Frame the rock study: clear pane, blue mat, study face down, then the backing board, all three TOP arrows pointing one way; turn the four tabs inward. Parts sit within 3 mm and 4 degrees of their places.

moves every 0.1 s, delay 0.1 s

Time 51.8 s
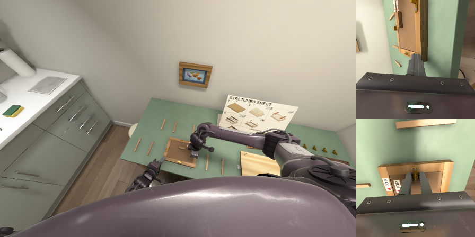C554 R526699313500600500477500403018e590599287 L477699306542549576476587457000e418616201

R499495499
R497490497
R487489491
R477491484
R466495478500501500500
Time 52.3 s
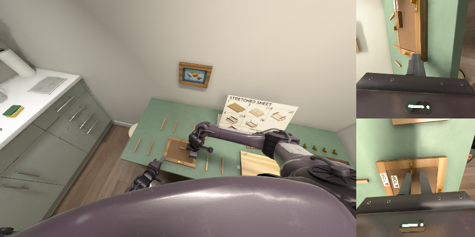C554 R520695310499600500477500403018e587600287 L477699306542549576476587457000e418616201

R462500475
R466503476500501499500
R474506481
R486509489
R495509496500500501482
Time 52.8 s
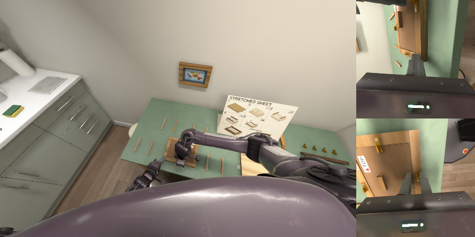C554 R505698299501600500476500403018e576607287 L477699306542549576476587457000e419616201

R500505500
R501502499
hold
hold
hold
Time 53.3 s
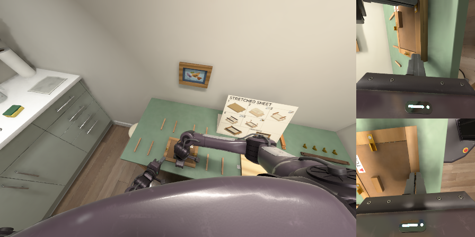C554 R504699299500600500476500403002e576607286 L477699306542549576476587457000e419616201

hold
R501500500500497500500e498497505
R501500501500491500500
R501500503500477500500
R500500504500465500500
R500500505501459500500
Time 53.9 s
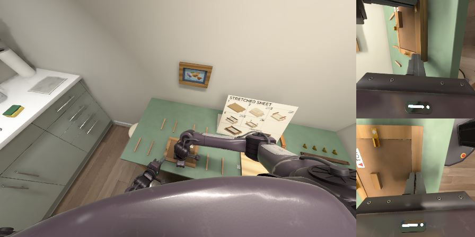C554 R505699300500600499500499400002e575604291 L477699306542549576476587457000e419616202

R499500505501457500500
R498500505500455500500
R497500505500455500500
R496500504501456500500
R495500503501458500500e488487515
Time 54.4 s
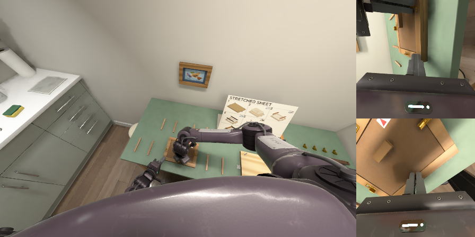C554 R503699303500600499574499432002e571598298 L477699306542549576476587457000e419616201

R495500502501463500500
R496500501501471500516
R498500500501484500500
R499500500500494500500
hold
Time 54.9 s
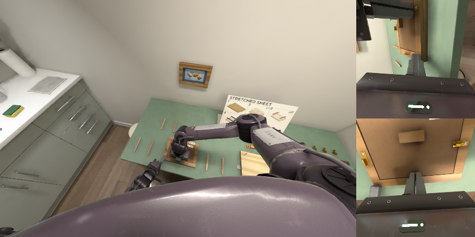C554 R502699304500600499597500477003e567594302 L477698306542549576476587457000e419616201

hold
hold
hold
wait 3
R501499498
hold
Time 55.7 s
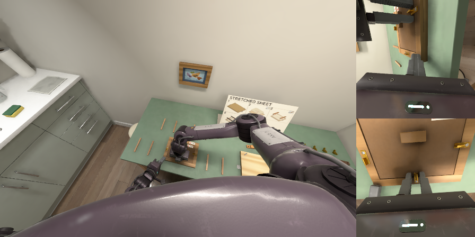C554 R502699304500600499597500477018e567594302 L477698306542549576476587457000e419616201

hold
hold
R500495500501501500500
R500490502501504500500
R502489511500515500500
R504491520500527500500
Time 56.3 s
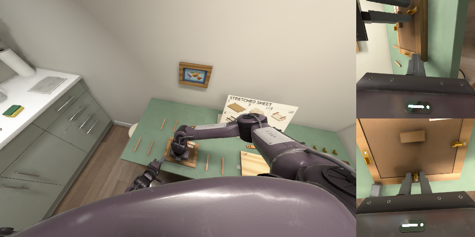C554 R502697305500600500596500472018e569593302 L477698306542549576476587457000e419616201

R504495527500538500500
R505499531500545500500
R504500533500546500500
R505500533500546500500
R505500534500547500500
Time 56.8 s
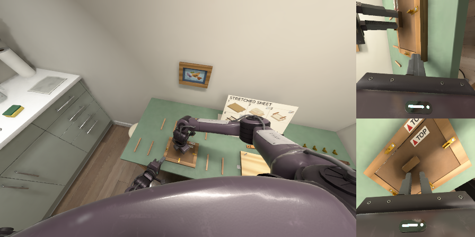C554 R504695321500600500549500413018e568596300 L477698306542549576476587457000e419616201

R505501532500546500500
R503502527501540500500
R503505521501531500500
R502508512500518500500
R501509504500507500482
